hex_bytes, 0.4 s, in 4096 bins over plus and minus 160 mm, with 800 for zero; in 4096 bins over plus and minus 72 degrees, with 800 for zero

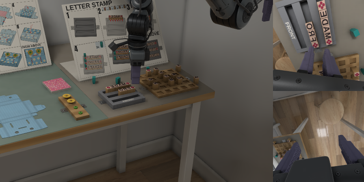R 494 477 1453, 0 100 0, 51 0 -86, 94. L 30 729 1493, 0 100 0, -9 0 100, 24. Base. Camera 794, 2 46 89, 100 -5 0

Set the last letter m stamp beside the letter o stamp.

80080080080080080000037FAD08018007F9BBBBF0800800800
